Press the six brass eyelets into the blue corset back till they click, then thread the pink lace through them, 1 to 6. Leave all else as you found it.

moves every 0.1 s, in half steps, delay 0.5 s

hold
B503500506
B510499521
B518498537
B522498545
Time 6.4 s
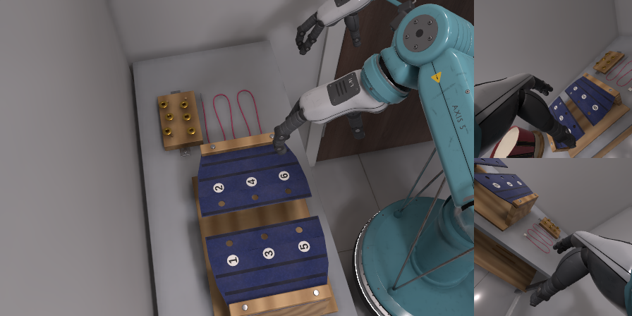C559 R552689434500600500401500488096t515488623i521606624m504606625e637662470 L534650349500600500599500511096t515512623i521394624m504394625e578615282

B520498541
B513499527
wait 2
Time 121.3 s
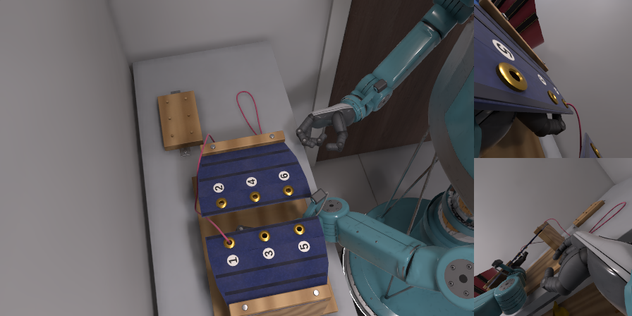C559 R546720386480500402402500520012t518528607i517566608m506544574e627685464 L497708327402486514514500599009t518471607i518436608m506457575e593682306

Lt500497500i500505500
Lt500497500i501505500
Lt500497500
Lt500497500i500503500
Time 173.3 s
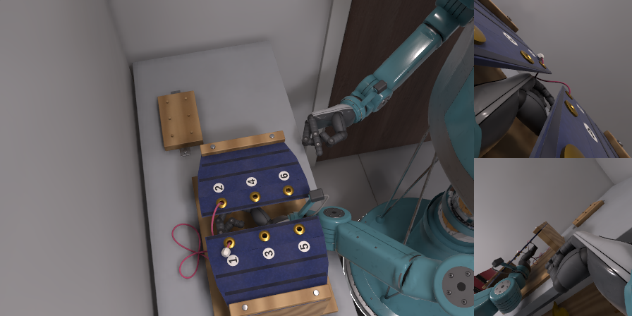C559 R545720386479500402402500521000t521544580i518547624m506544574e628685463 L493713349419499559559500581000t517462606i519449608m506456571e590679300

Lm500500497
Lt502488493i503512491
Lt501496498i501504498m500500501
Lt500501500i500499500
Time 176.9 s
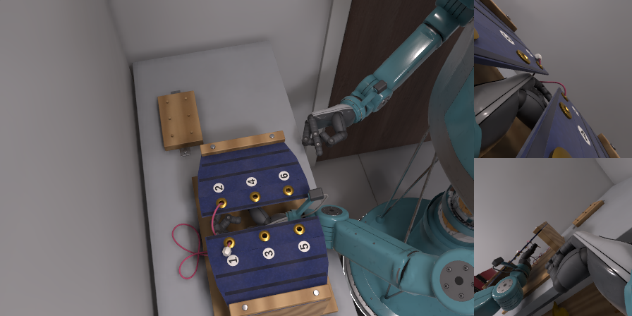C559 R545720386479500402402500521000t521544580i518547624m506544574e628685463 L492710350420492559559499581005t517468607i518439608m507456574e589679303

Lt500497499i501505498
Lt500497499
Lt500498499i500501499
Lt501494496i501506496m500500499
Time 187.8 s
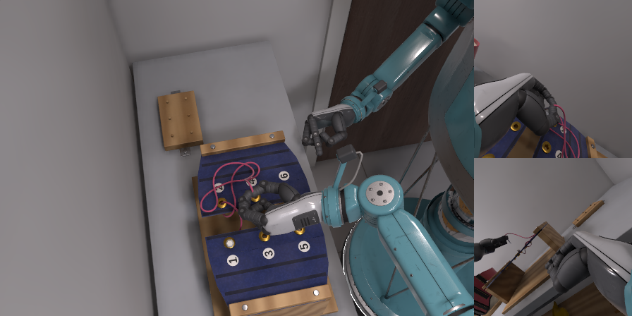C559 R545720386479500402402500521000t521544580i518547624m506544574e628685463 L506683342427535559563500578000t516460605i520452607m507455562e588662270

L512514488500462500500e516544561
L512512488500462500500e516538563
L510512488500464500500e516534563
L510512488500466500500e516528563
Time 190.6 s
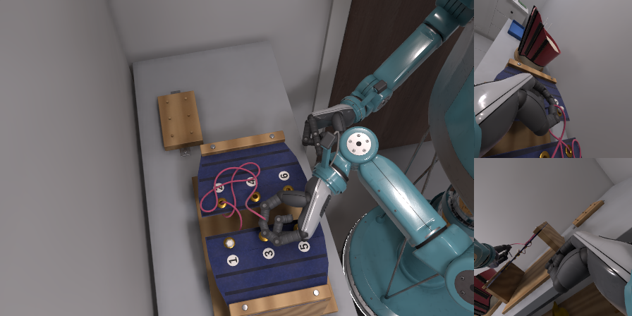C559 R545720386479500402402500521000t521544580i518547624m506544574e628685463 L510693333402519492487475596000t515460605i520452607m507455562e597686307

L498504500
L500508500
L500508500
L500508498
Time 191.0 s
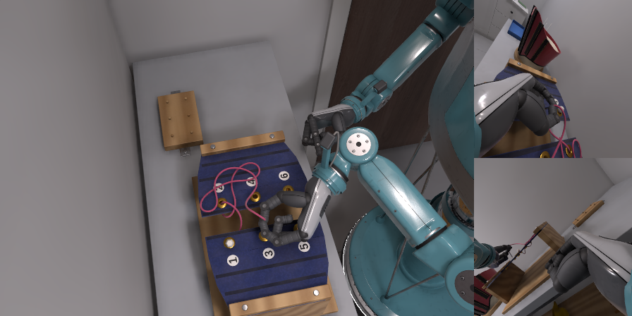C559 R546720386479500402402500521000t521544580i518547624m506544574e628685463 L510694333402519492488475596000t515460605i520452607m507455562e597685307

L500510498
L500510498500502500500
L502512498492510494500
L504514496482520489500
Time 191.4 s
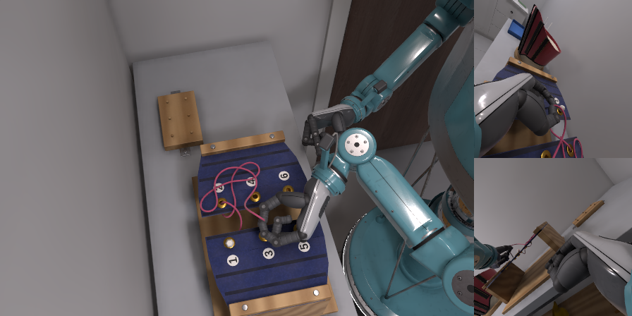C559 R545720386479500402402500521000t521544580i518547624m506544574e628685463 L510695333402519492487475596000t515460605i520452607m507455562e596685306

L504514494476526487500
L504512494476526487500
L504514494478526487500e500492454
L502514496480524487500
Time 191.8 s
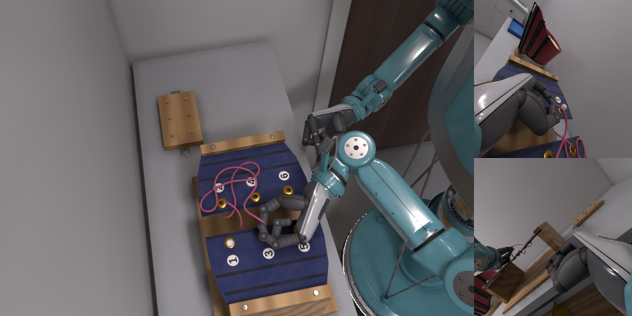C559 R545720386479500402402500521000t521544580i518547624m506544574e628685463 L510697333402520495490477597000t515460605i520452607m507455562e597685305

L502510496486516490500t504487493i503513491
Lt504485491i503514489
L500504498
hold
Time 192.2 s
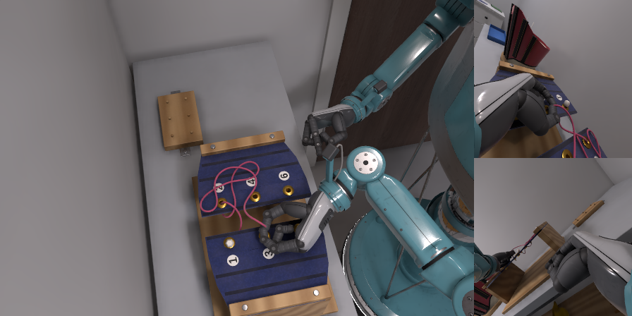C559 R546720386479500402402500521000t521544580i518547624m506544574e628685463 L511700332405530508507494600000t515460605i520452607m507455562e598685296

hold
hold
hold
hold
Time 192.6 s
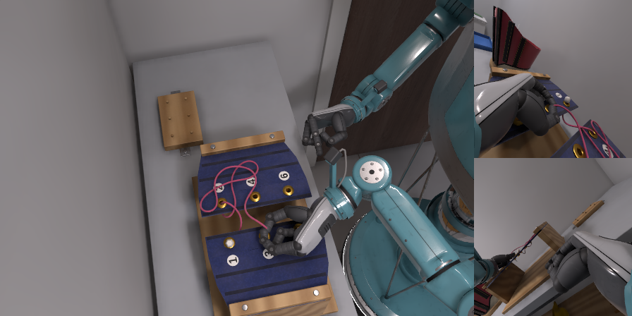C559 R546720386479500402402500521000t521544580i518547624m506544574e628685463 L511701332407535513514500599000t515460605i520452607m507455562e598684292

L500502498500502500500t504487493i503511491m500500502
L500502498500506500500t503497499i500500497m500502503
L500502498502510502500t502509501i498486501m500501506
L500502496502510502500t502513502i498484501m500501508
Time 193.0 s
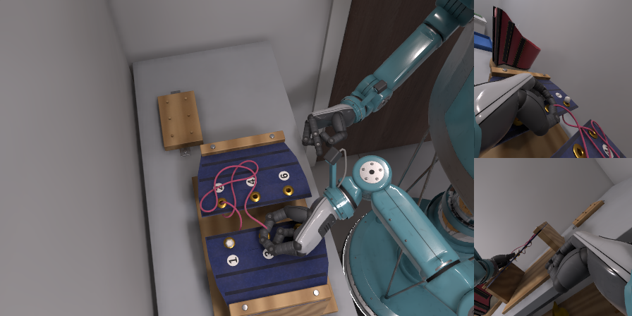C559 R546720386479500402402500521000t521544580i518547624m506544574e628685463 L511701332407535513514500599000t515460605i520452607m507455562e598684292

L500500496502510500500t502515502i498482501m499500507
L502500498502510500500t500508501i499491500m499500506
L514496496502510502500m500499505
L528490495502512506500m500499506
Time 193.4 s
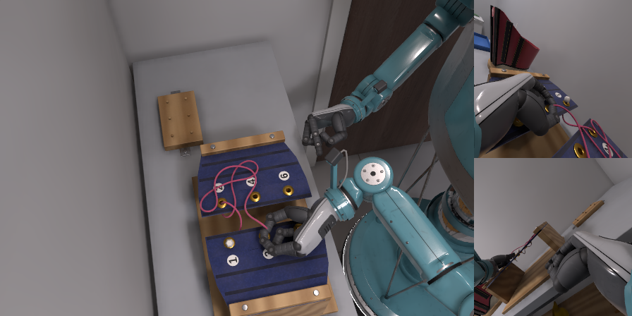C559 R546720386479500402402500521000t521544580i518547624m506544574e628685463 L511701332408535516518500598000t516460604i519448606m507457565e599684290

L546486500502514510500i500501500m500498505
L562486508504514514500m500499501e535502463
L577490519507512520500m500500498e541508473
L589494529511510526500e546518486
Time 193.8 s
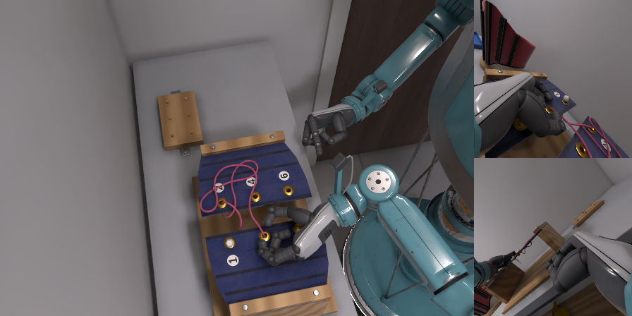C559 R545720386479500402402500521000t521544580i518547624m506544574e628685463 L512701332409534523525500597014t517474607i517432607m506457573e600683286

L595496537511510528500e550522496
L591500535511510528500e546520502
L575522527511510528500e540516505
L555550518511512526500
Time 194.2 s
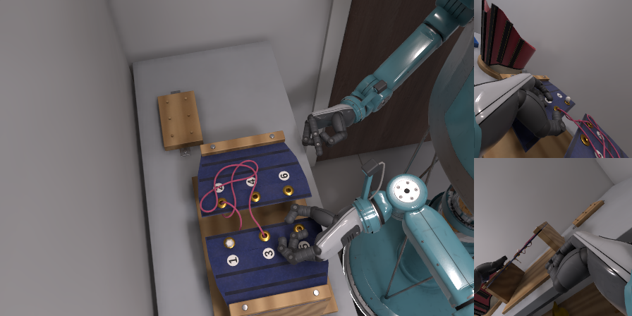C559 R545720386479500402402500521000t521544580i518547624m506544574e628685463 L525697334409525533534500594015t517474607i517432607m506456576e607684278

L524572505509512520500
L500582496506510514500
L490572492504506510500
L490556492504504506500e493504516
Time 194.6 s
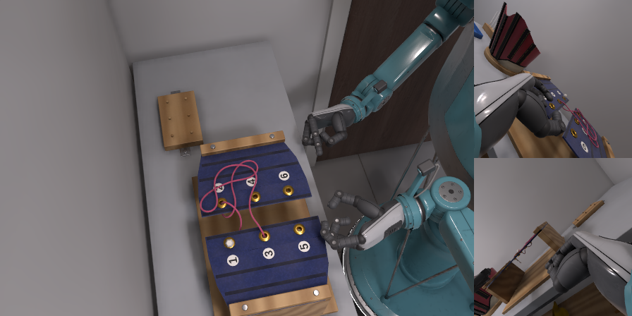C559 R546720386479500402402500521000t521544580i518547624m506544574e628685463 L542697340408507540540499592014t517474607i517433607m506456575e615687278

L494532496
hold
hold
L500500500500500500500
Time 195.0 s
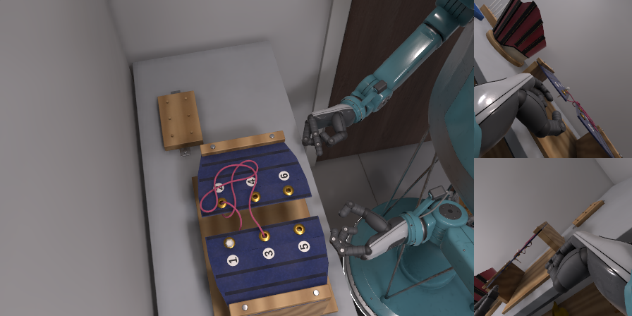C559 R545720386479500402402500521000t521544580i518547624m506544574e628685463 L546712341412491547547500588014t517474607i517433607m506456575e620691281

hold
hold
L474494491498500496500
L445490480498500494500
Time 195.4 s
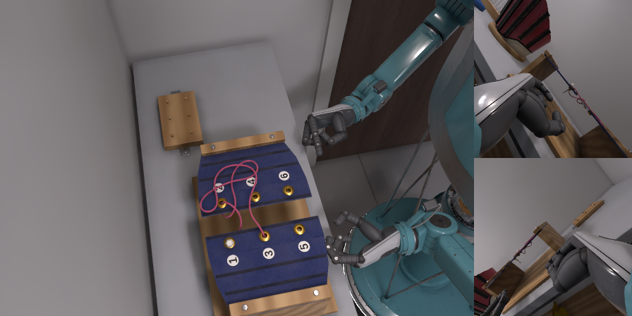C559 R545720386479500402402500521000t521544580i518547624m506544574e628685463 L545716340413490547548500588014t517474607i517433607m506456575e619691283

L419486473496500492500e461480483
L409486471496500492500e453476486
L405486473498500498500e452478498
L409488477502500504500e456484510
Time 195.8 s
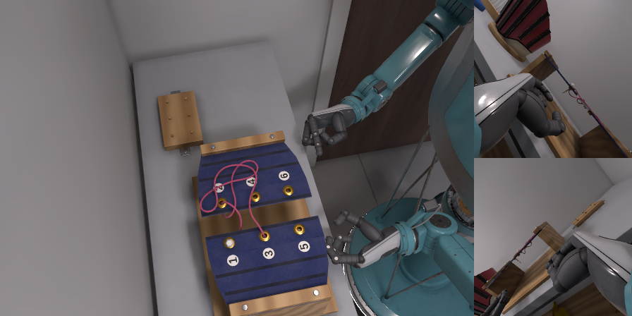C559 R546720386479500402402500521000t521544580i518547624m506544574e628685463 L543716340413490547548500588014t517474607i517433607m506457575e618690282

L429486484504500508500e465488515
L450484490506500510500
L470484495506500510500
L480488497504500508500
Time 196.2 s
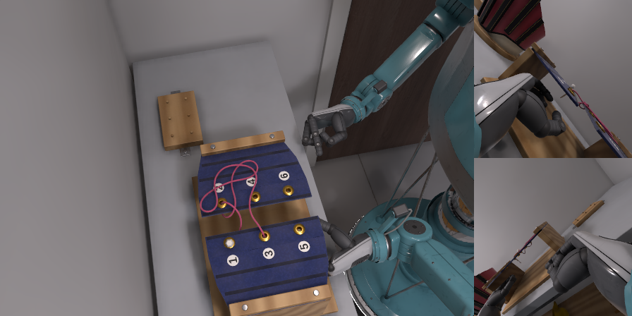C559 R545720386479500402402500521000t521544580i518547624m506544574e628685463 L525713334412495548548500588014t517474607i517433607m506456575e609686280

L486490496502500506500
L490492498502500506500
hold
hold
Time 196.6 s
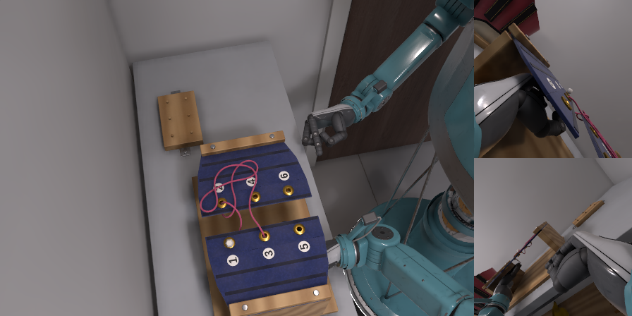C559 R546720386479500402402500521000t521544580i518547624m506544574e628685463 L513710332413487548548499588014t517474607i517433607m506456575e604685284

L500500498
hold
hold
Lt500495500i500505500
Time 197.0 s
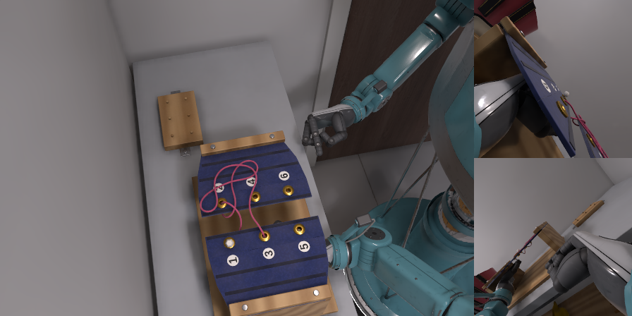C559 R545720386479500402402500521000t521544580i518547624m506544574e628685463 L511708332414483547548500588014t517474607i517433607m506456575e602684285

hold
Li501505500
Li501505500
Lt501498500i501505500
Li500505500
Lt500497500i500505500
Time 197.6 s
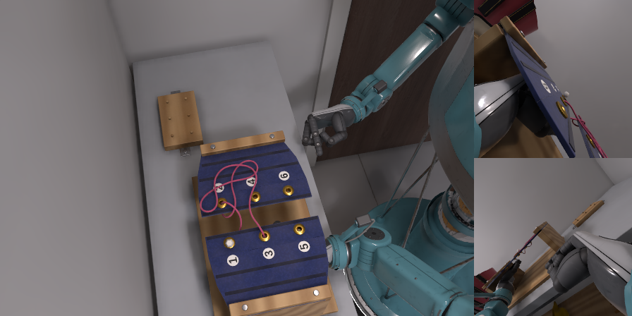C559 R545720386479500402402500521000t521544580i518547624m506544574e628685463 L511708332414483547548500588009t517471607i518436608m506457575e602684285

Lt500497500i501505500
Lt500496500i501505500
Lt500496500i501505500
Li500503500
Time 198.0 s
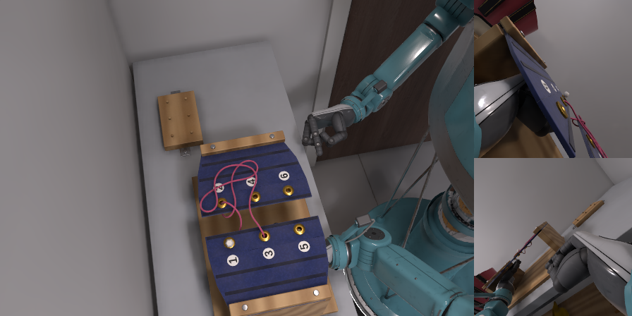C559 R545720386479500402402500521000t521544580i518547624m506544574e628685463 L511708332414483547548500588004t518468607i519442608m506457575e602684285

Lt500497500
L500502500500500498500t500499498i500503498
L502506500498500494500t501493495i502509494m500500497
L502512500496500490500t502488491i503514490
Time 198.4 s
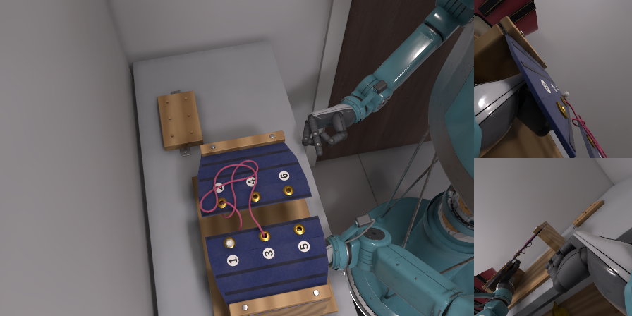C559 R545720386479500402402500521000t521544580i518547624m506544574e628685463 L511708332414483547548500588000t518464607i519447608m506457575e602684285

L502516502494500488500t502485491i504515489m500500497
L502516502494500488500t502484491i504515489m500500497
L504516502494500488500m500500497
L504516500494500488500m500500497
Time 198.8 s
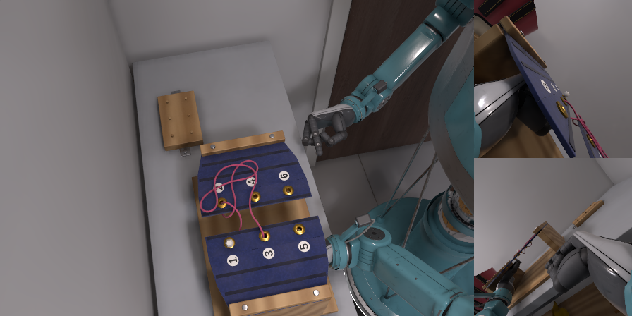C559 R545720386479500402402500521000t521544580i518547624m506544574e628685463 L511709332413484547548500588000t518463606i519448608m506457574e602684285

L502514500494500488500m500500497
L500510500496500492500
Li504516488m500500497
hold
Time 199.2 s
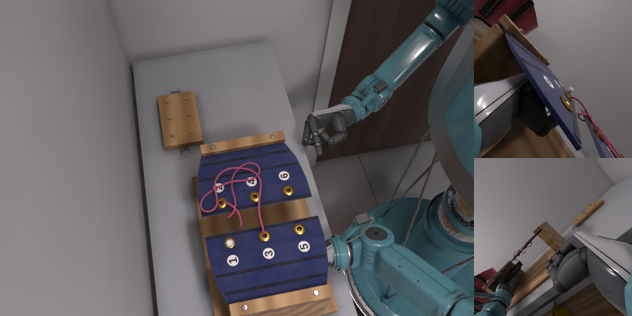C559 R545720386479500402402500521000t521544580i518547624m506544574e628685463 L512713332412494548548500588000t518463606i519449608m506456570e603684283

Lm500500497
hold
Lt501488493i503512491m500499499
Lt500496498i501504497m500500501
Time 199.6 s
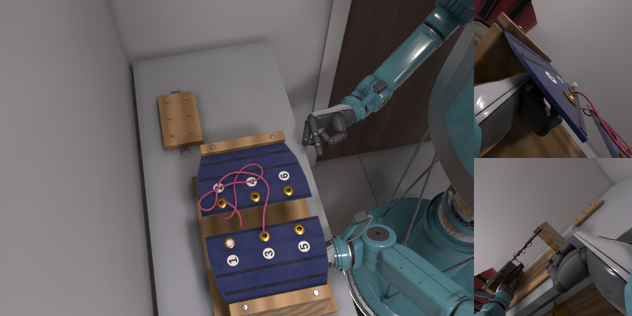C559 R545720386479500402402500521000t521544580i518547624m506544574e628685463 L512715332412500548548500588000t518462606i519449608m506456566e604684283

Lt500501500i500499500
Lt500502500
Lt500502500i499498501
Lt500503500i499497501
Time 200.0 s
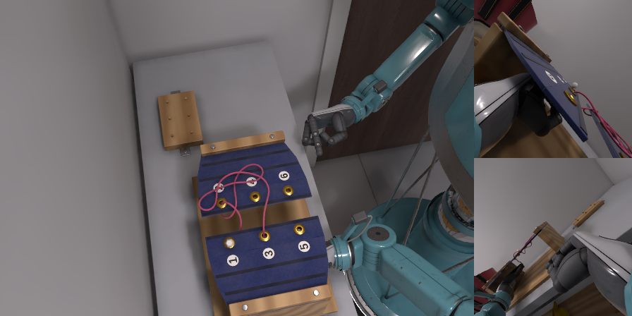C559 R545720386479500402402500521000t521544580i518547624m506544574e628685463 L512715332412500548548500588000t518463606i519449608m506456564e604684283

Lt500506501i499491500m500500502
Lt499509500i498486499m500500504
Lt500508501i499489499
Lt499504500m500500506
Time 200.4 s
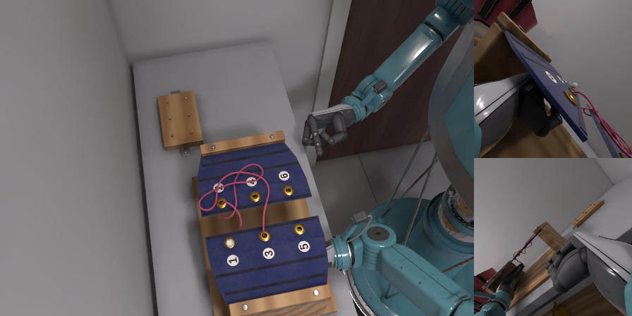C559 R545720386479500402402500521000t521544580i518547624m506544574e628685463 L512715332412500548548500588000t518464606i519448609m506456565e604684283

Lt500500499m500500506
Lt500499499
hold
hold
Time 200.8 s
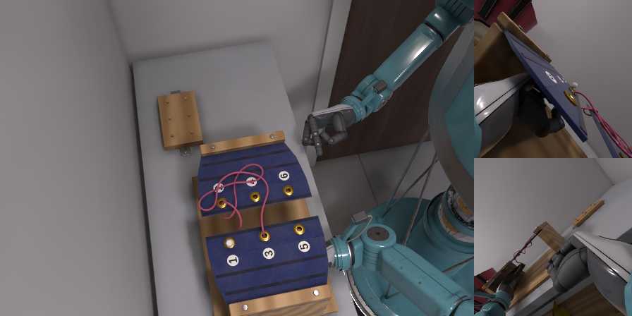C559 R545720386479500402402500521000t521544580i518547624m506544574e628685463 L512715332412500548548500588009t517471607i518437608m506456568e604684283

hold
hold
hold
L500496500500500502500
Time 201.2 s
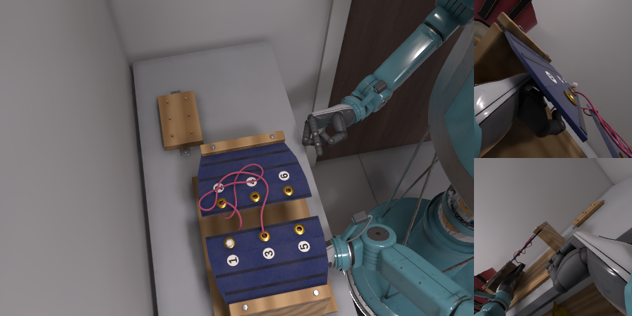C559 R545720386479500402402500521000t521544580i518547624m506544574e628685463 L512715332412500548548500588012t517473606i517434608m506457574e604684283

L500492500502500506500
L500488500504500510500
L500488500506500510500
L500488500506500510500
